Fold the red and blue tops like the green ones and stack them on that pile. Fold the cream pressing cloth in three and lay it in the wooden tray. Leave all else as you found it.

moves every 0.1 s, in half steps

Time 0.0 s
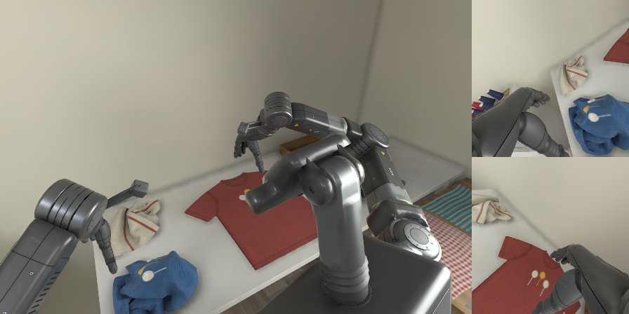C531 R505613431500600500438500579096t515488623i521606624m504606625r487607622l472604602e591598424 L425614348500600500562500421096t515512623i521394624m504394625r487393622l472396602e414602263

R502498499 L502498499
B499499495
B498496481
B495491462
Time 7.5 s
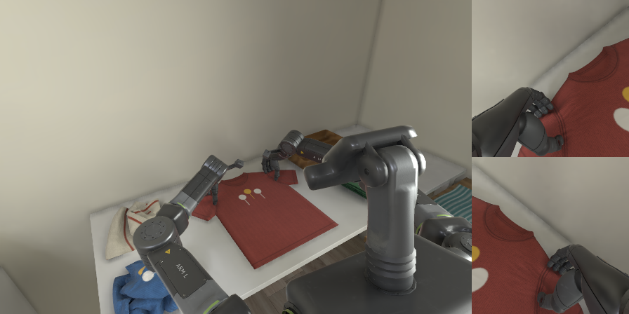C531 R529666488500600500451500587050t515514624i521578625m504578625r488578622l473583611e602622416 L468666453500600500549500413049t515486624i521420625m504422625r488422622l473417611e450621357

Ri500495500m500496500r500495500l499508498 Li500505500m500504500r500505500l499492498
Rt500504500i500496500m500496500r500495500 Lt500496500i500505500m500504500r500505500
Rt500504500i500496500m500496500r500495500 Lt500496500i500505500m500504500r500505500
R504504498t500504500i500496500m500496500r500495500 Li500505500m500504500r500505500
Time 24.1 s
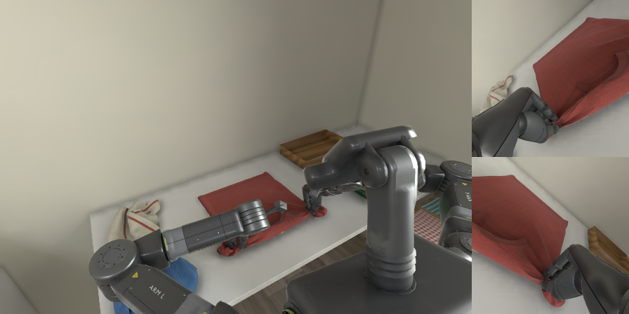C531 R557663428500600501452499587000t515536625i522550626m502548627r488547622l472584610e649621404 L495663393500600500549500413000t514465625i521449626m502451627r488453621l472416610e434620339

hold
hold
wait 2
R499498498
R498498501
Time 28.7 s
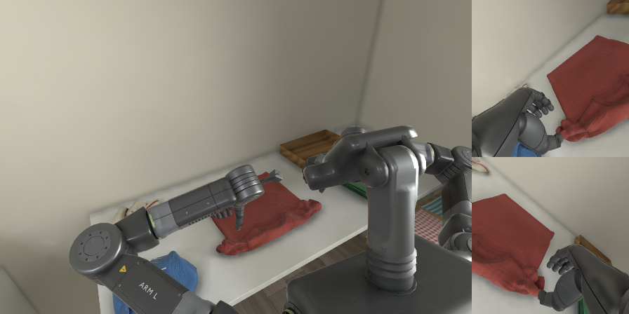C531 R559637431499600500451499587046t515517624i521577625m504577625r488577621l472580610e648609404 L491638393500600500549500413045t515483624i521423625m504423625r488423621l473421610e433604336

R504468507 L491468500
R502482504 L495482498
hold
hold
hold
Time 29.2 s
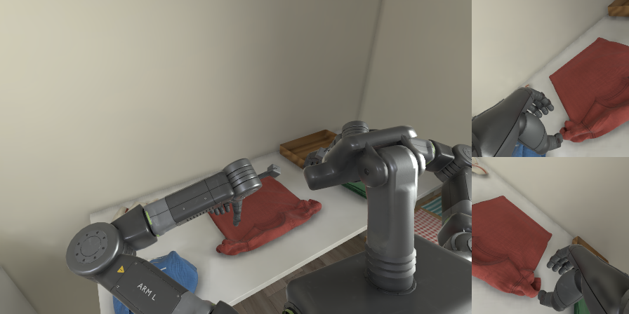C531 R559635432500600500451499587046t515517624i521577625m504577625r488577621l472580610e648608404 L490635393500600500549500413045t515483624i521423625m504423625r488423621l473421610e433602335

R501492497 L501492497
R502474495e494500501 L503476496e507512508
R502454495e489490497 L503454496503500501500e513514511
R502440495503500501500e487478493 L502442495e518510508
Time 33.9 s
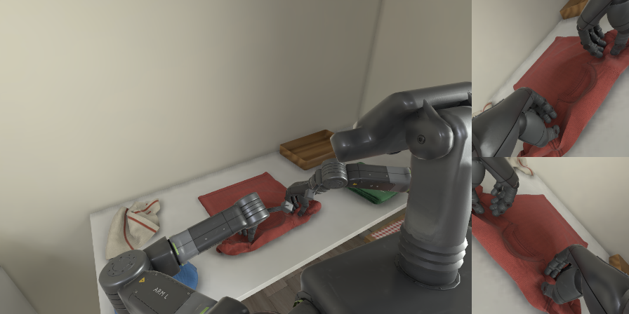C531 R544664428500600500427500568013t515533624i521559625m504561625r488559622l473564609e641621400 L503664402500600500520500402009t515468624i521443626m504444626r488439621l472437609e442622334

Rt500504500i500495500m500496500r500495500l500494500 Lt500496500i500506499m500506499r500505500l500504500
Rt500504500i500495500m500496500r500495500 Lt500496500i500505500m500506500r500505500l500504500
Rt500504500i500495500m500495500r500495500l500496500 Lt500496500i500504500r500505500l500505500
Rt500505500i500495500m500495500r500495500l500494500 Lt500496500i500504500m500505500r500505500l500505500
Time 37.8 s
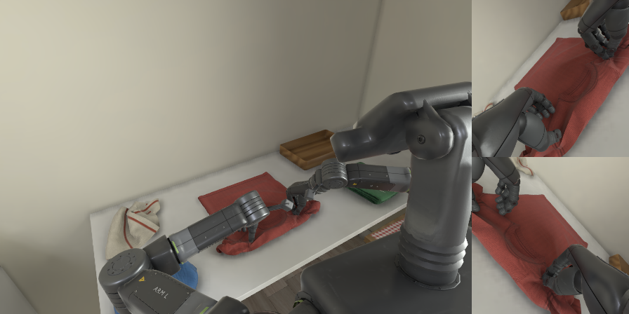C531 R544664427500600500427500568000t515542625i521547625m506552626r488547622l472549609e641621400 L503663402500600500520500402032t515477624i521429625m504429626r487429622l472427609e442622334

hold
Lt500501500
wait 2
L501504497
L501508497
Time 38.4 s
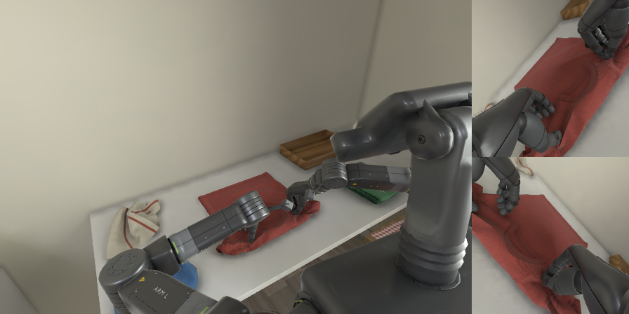C531 R544664427500600500427500568000t515542625i521547625m506552626r488547622l472549609e641621400 L503663402500600500520500402035t515478624i521428625m504428625r487428622l473426610e442622334

L499510498
L499506498
L499504498
hold
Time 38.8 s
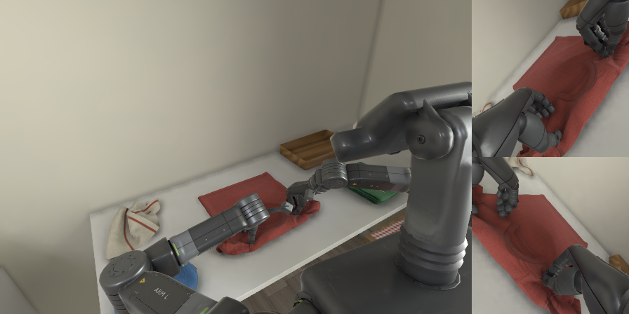C531 R544664427500600500427500568000t515542625i521547625m506552626r488547622l472549609e641621400 L503665402500600500520500402035t515478624i521428625m504428625r487428622l473426610e442623334

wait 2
Lt500496500i500504500m500505500r500505500l500504500
hold
Lt500496500i500504500m500505500r500505500
Lt500496500i500504500m500506500r500506500l500505500
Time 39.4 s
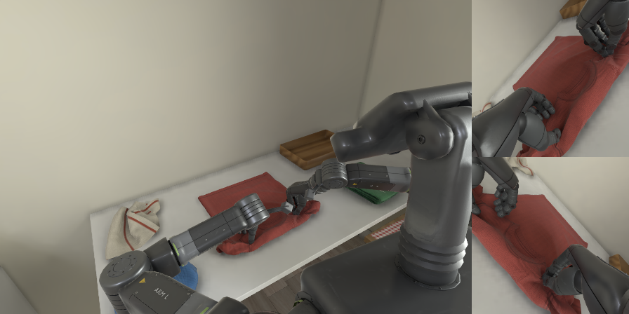C531 R544664427500600500427500568000t515542625i521547625m506552626r488547622l472549609e641621400 L503665402500600500520500402027t515475624i521432625m504433625r487433622l472429610e442623334

Li500504500m500505500l500505500
Lt500496500i500504500m500506500r500506500l500505500
Lt500496500i500504500m500506500r500506500l500506500
Lt500496500i500504500m500506500r500506500l500506500
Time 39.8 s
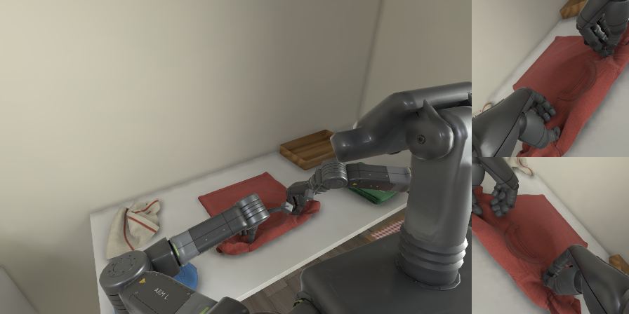C531 R544664427500600500427500568000t515542625i521547625m506552626r488547622l472549609e641621400 L503665402500600500520500402017t515470624i521436625m504440626r487440622l472435610e442623334

Lt500496500i500505500m500506499r500506500l500506500
Lt500496500i500505500m500506499r500506500l500507499
Lt500496500i500505500m500506500r500506500l500506499
Lt500496500i500505500r500506500l500506500
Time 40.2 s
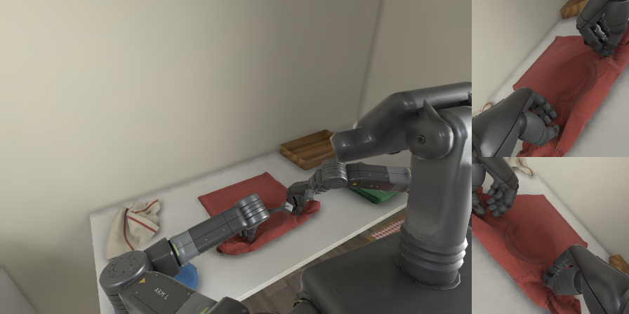C531 R544664427500600500427500568000t515542625i521547625m506552626r488547622l472549609e641621400 L503665402500600500520500402006t515466624i521442625m504447625r487447622l472444609e442623334

Lt500496500i500505500m500505500r500506500l501505500
Lt500495500i500506500m500505500l501505500
Lt500495500i500506500l501504500
Lt500495500i500506499
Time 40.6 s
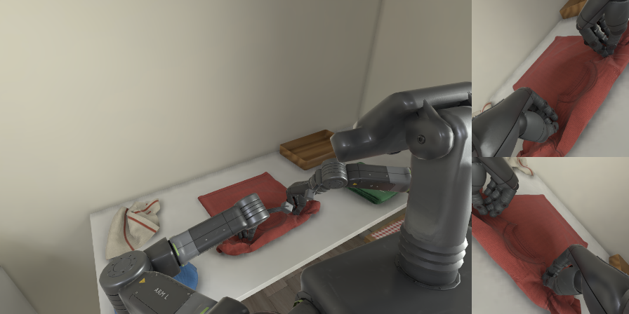C531 R544664427500600500427500568000t515542625i521547625m506552626r488547622l472549609e641621400 L503665402500600500520500402000t515462625i521448626m504451626r487453622l473450609e442623334

Lt499494500i500505499
Lt499493500i500504499
Lt500492499
Lt501489496i499506498m501504498
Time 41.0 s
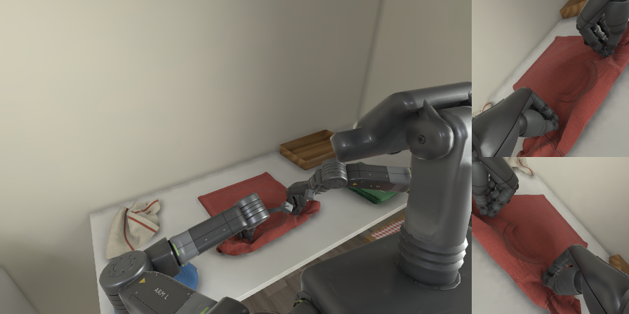C531 R544664427500600500427500568000t515542625i521547625m506552626r488547622l472549609e641621400 L503665402500600500520500402000t515460626i522450626m504451627r487453622l473451609e442623334

Lt502474490i498514494m501508496
Lt504462481i497521490m501512493
Lt505461479i495522489
Lt505467481i494520490
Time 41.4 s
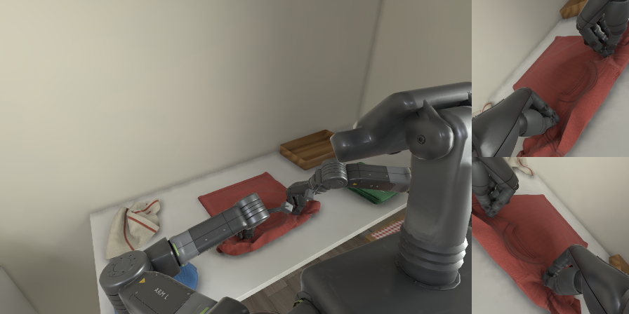C531 R544664427500600500427500568000t515542625i521547625m506552626r488547622l472549609e641621400 L503665402500600500520500402000t515451624i523452625m505454625r487453622l473451609e442623334

Lm499510494
hold
hold
hold
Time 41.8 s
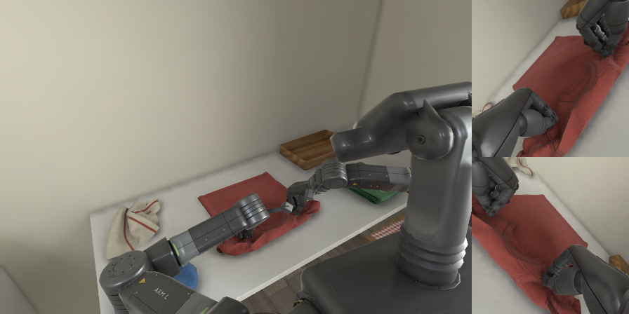C531 R544664427500600500427500568000t515542625i521547625m506552626r488547622l472549609e641621400 L503665402500600500520500402000t514451623i522452625m504454625r487453622l473451609e442623334

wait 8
R501494497 L499490498t505473486i497516493m500506496r500497500l499498500
R501488497 L499484498t503496497i499500499m499489502r499489501l497488502
R503484496502498499500 L499476498502502499500t502518501i501481501m499475501r499479501l498476501
R502482495 L499476498t502533502i500474500m499471502r500477500l501475500
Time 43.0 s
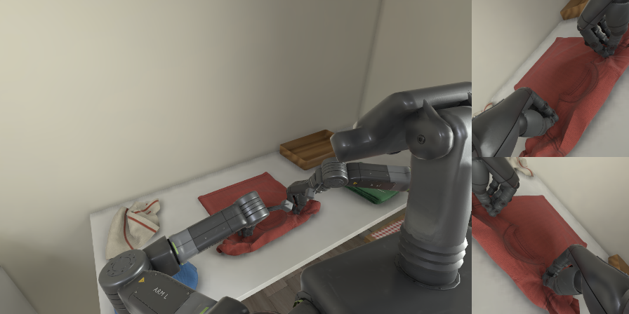C531 R545663427500600500427500568000t515542625i521547625m506552626r488547622l472549609e641620400 L503663402500600500519500402000t513450622i522447626m503447625r486443623l470439611e441622334

R502482495 L496472497i501478500m500479501r501485499e496480500
R502482495 L495470496i498486499m501490499r501491499l502492499
R504482491 L497466495r501494499l501496499
R505484488 L497464495
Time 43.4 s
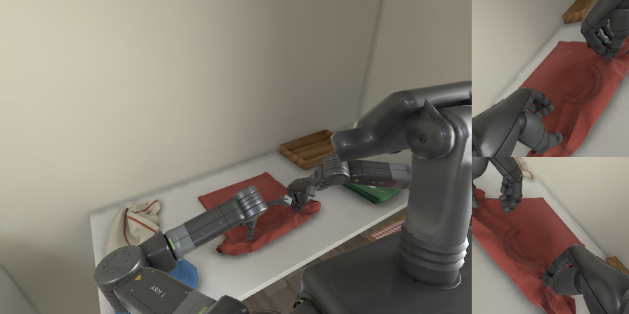C531 R545660426500600500426500568000t515542625i521547625m506552626r488547622l472549609e641619400 L502657402500600500519500402043t515482625i521424625m504424625r487425622l473422610e440618334

R505484488 L497462495r500497500
R507484487 L496464493
R506486485 L497464490
R506488485 L499468489
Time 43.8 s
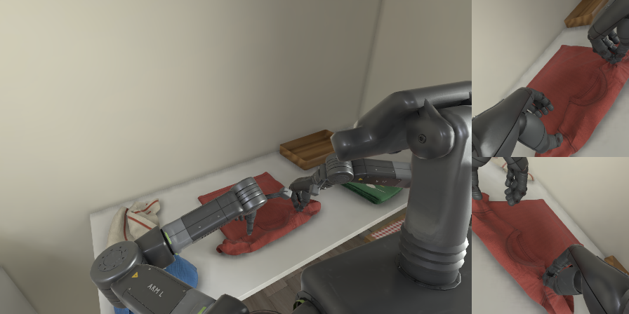C531 R546657424500600500426500568000t515542625i521547625m506552626r488547622l472549609e643618400 L501651401500600500519500402045t515483625i521423625m504423625r488423622l473421609e440615334

R507490487 L499472489
R507492487 L498474492
R507494487 L498476492
R506494490 L498480492
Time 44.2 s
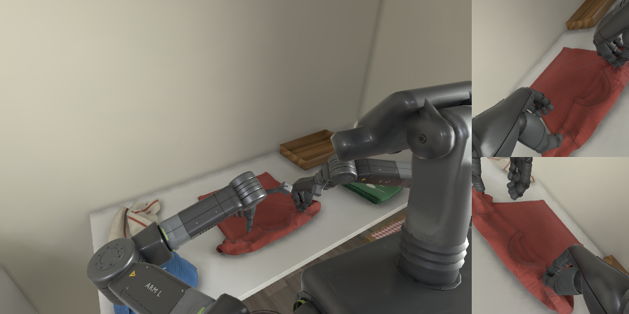C531 R547656422500600500426500568000t515542625i521547625m506552626r488547622l472549609e644617399 L501646399500600500519500402045t515483625i521423625m504423625r488423622l473421609e439613334

L499488494
hold
hold
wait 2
L497508499501494502500t500496499i500504500m500504500r500505500l500504500
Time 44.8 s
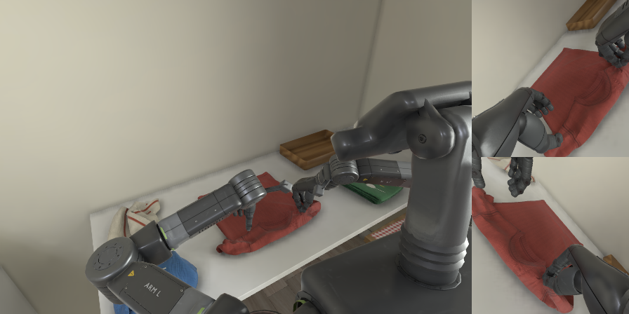C531 R548656421500600500426500568000t515542625i521547625m506552626r488547622l472549609e644617399 L501645399500600500519500402045t515483625i521423625m504423625r488423622l473421609e439612334

L495520498501488502500
R501498497 L492534498500482500500i500504500m500504500
L492540498500480500500t500492499i500502500m500501500r500501500
L492546498500478500500t500499500m500501500l500501500e506520503
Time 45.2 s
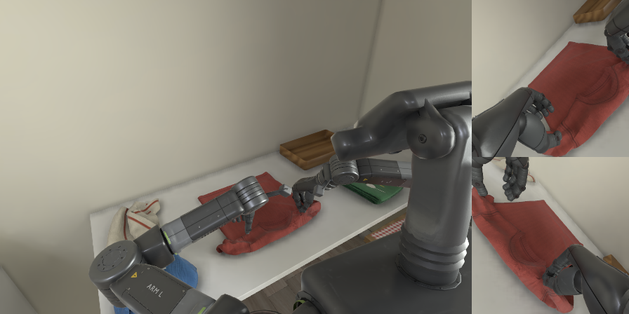C531 R548656421500600500426500568000t515542625i521547625m506552626r488547622l472549609e644617399 L499650399500600500529500404035t515478624i521427625m504427625r488427622l473425609e440616334

L494550497500478500500t500494500i500503500m500502500
L495552496500484500500t500503501i501500500m500501500
L498548496m500499500
L500540496m500499500
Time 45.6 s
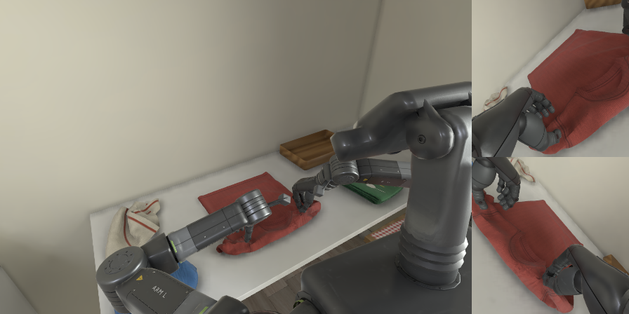C531 R548656421500600500426500568000t515542625i521547625m506552626r488547622l472549609e644617399 L498659399500600500539500408032t515476624i521429625m504429625r488427622l473425609e441620334

L501532497
L501520497
hold
hold
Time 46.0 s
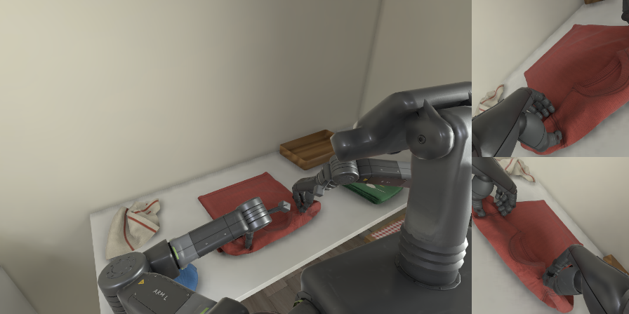C531 R548656421500600500426500568000t515542625i521547625m506552626r488547622l472549609e644617399 L498665398500600500539500408035t515478625i521428625m504428625r488427622l473425609e441623333

L499498498
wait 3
Lt500497500i500502500m500503500r500503500l500502500
Lt500494500i500504500m500505500r500505500l500505500
Lr500505500
Lt500495500i500504500m500505500r500505500l500505500
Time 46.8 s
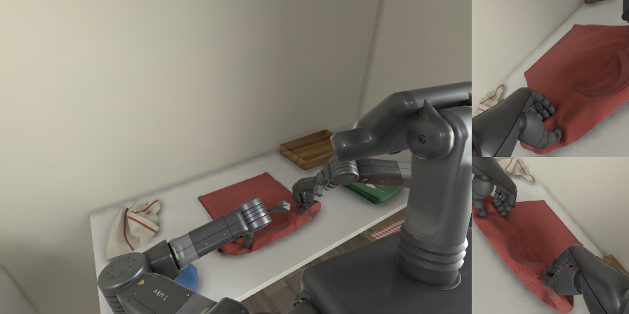C531 R548656421500600500426500568000t515542625i521547625m506552626r488547622l472549609e644617399 L498665398500600500539500408027t515474625i521431625m504432625r488432622l473429609e441623333

Lt500495500i500504500m500505500r500505500l500505500
Lt500495500m500505500r500505500l500505500
Lt500495500i500504500m500505500r500505500l500505500
Lt500495500i500504500m500505500r500505500l500505500
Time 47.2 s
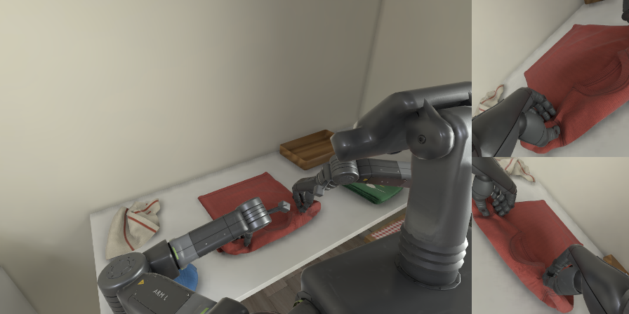C531 R548656421500600500426500568000t515542625i521547625m506552626r488547622l472549609e644617399 L498665398500600500539500408017t515469625i521435625m504438625r488438622l472435609e441623333

Lt500495500m500505500r500505500l500505500
Lt500495500i500504500m500505500r500506500l500505500
Lt500495500i500504500m500505500r500506500l500505500
Lt500494500i500504500m500505500r500506500l500505500
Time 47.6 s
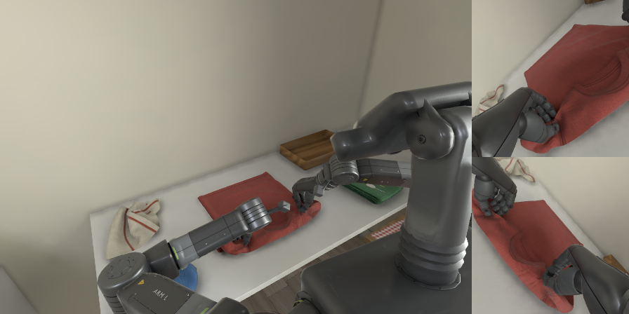C531 R548656421500600500426500568000t515542625i521547625m506552626r488547622l472549609e644617399 L498665398500600500539500408006t515463625i521440625m504444625r487444622l472441609e441623333

Lt500494499i500504500m500505500r500506500l500505500
Lt500493499i500505500m500506500r500506500l500506500
Lt499493499i499505500m500506499r500505499l500506500
Li499506500m500507499
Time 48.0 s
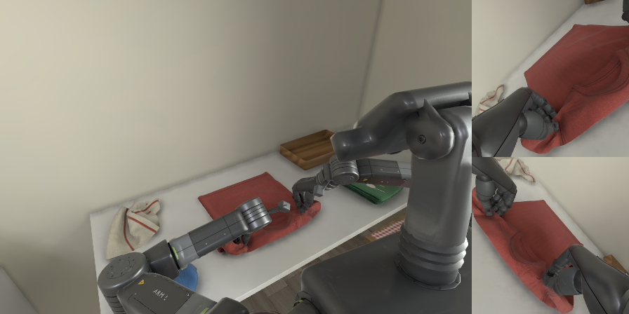C531 R548656421500600500426500568000t515542625i521547625m506552626r488547622l472549609e644617399 L498665399500600500539500408000t515461626i521443626m504448627r487451622l472448610e441623333

Lt500498499i500507500l501503500
Li500508499r500501500
Lt500495498i500508498m501504498
Lt501479493i499509496m501506497
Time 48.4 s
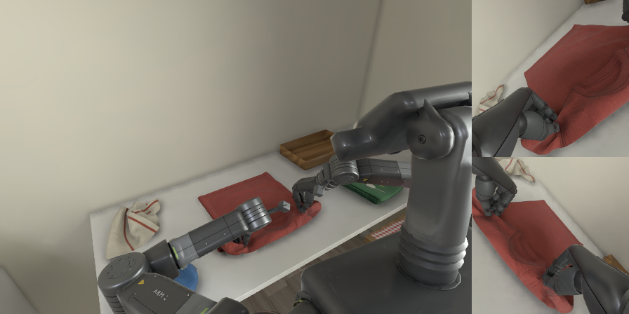C531 R548656421500600500426500568000t515542625i521547625m506552626r488547622l472549609e644617399 L498665399500600500539500408000t515464626i521448626m503451627r487453621l473451610e441623333

Lt503466486i498515493m501509495
Lt505456478i498519490m502512493
Li498520490
R499498498 Lt506457478
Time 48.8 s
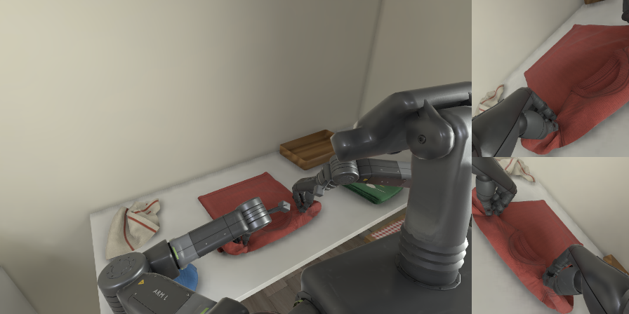C531 R548656421500600500426500568000t515542625i521547625m506552626r488547622l472549609e644617399 L498665398500600500539500408000t514461626i520446626m502451626r487453621l473451610e441623333

hold
hold
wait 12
R501496497501500502500 L501488497503500501500
R501492497502500504500 L502476495504502503500
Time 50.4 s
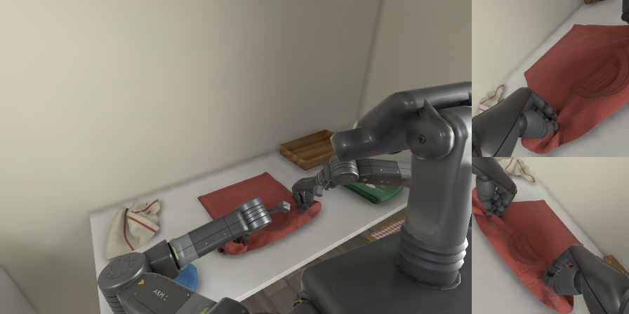C531 R548656421500600500426500568000t515542625i521547625m506552626r488547622l472549609e645617399 L498665398500600500539500408000t514460625i523447626m502451626r487453621l473451610e441623333

R503490496505500504500 L502468492505504502500
R502490495506500506500 L504468491505504502500
R503492494506500506500 L505468488506504503500t506460479e493482499
R504492491506500506500 L508470485506506503500
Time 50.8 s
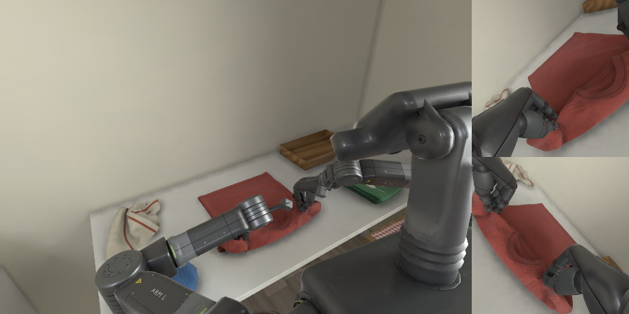C531 R548654421496600504426495567000t515542625i521547625m506552626r488547622l472549609e647617398 L499659397498600505537505407000t514460625i523447626m502451626r487453621l473451610e440620333

R504490491506500506500 L508472482508506502500
R505492488507500508500 L509476479511506503500
R509492484508502511500 L513480473514506504500
R514494476511502512500 L515484465515508506500
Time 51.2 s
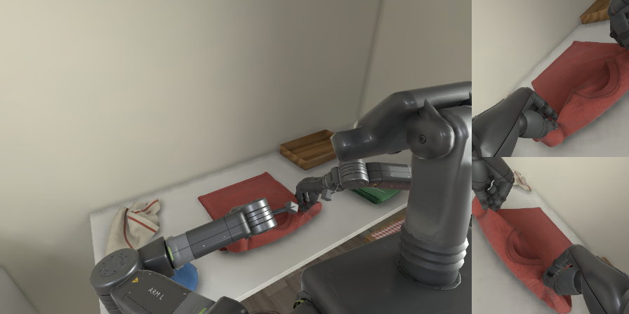C531 R549653419492599507427489567000t515542625i521547625m506552626r488547622l472549609e650618396 L500655394496599510533511406000t514459625i523447626m502451626r487453621l473451610e439619332

R519494467513500516500 L520488457517510507500
R522496461512500514500 L523490454519510506500
R522498461509500509500 L522496456513508502500
R518502465 L517502461505506502500e501504497
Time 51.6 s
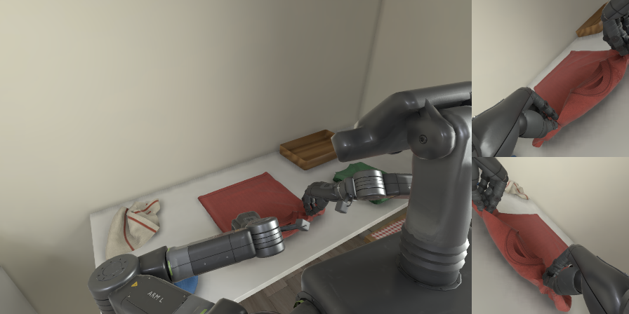C531 R553653413483597516429477566000t515542625i521547625m506553626r488547622l472549609e658619391 L505652386494597523526524406000t514459625i523447626m501451626r487453621l473451610e438621330

R514508472499500498500 L514510467497506499500
R513516473495500496500 L514514472493506499500
R513520474494500494500 L513518474492506498500
R513522477494500494500 L513520477493504499500
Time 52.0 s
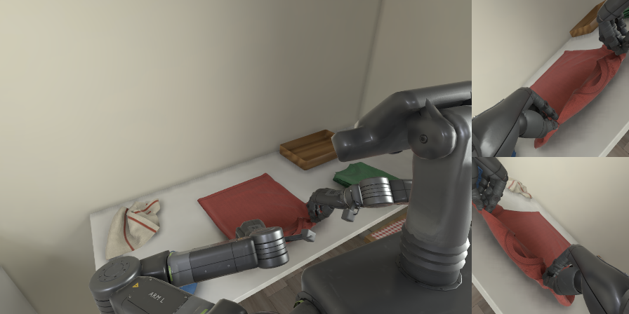C531 R555655407485598514428479567000t515542625i521547625m506553626r488547622l472549609e660620389 L508655380495598520523521405000t514459625i523447626m501451627r487453621l473451610e439622330

R510522481495500496500 L510524481493504499500
R508522482495500496500 L509524484495504498500
R508522482 L508524486495504498500
R508520485498500496500 L507520487
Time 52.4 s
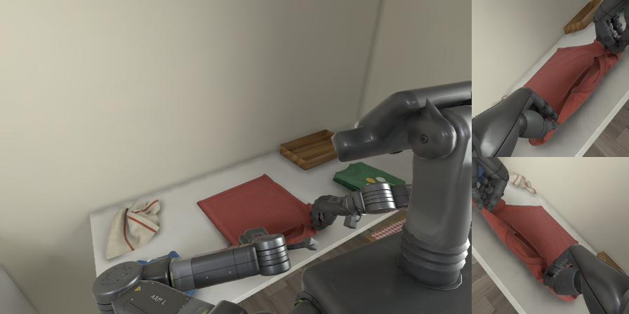C531 R558660404487599511428483567000t515542625i521547625m506553626r488547622l472549609e661621388 L510660377496599516520517404000t514459625i523447626m501451627r487453621l473451610e439625329

R503512489 L504514491497502499500
hold
R499498498
hold
hold
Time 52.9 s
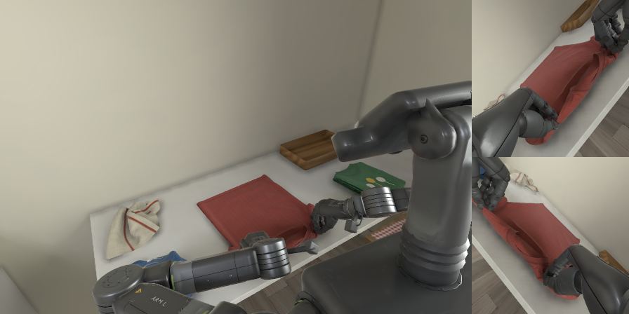C531 R558662403488599511428484567000t515542625i521547625m506553626r488547622l472549609e661621387 L510662376497599515520515403000t514459625i523447626m502451626r487453621l473451610e439626328

hold
Ri498482491
Rt504530485i498487494m499491495r499503500l500503500 Lt504468485i497516493m503508495r500497501l499497500
Rt502509495i500502499m498502498r499507500l499508500 Lt502490495i498502498m502496499r500492500l499492500
Rt500489499i500513501m498511499r500516500l500517500 Lt501509499i499491499m501488499r500483500l499483500
Rt500484500i498517501m499512499r500513500l500512500 Lt501514499i499487500m501488500r500487500l500486500
